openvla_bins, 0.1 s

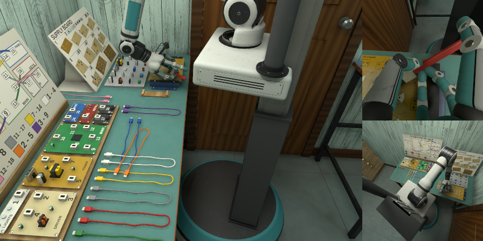R -31 -220 1271, 79 42 45, -47 88 0, 9, tips 0 -14 145, 89 -29 145, 6 10 145, -7 9 145, -89 -29 145. Base. Camera 1461, 1 -78 -62

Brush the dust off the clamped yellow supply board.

128 128 128 128 128 128 23 128 128 128 128 128 128 128 128 128 128 128 128 128 128 128 128 128 128
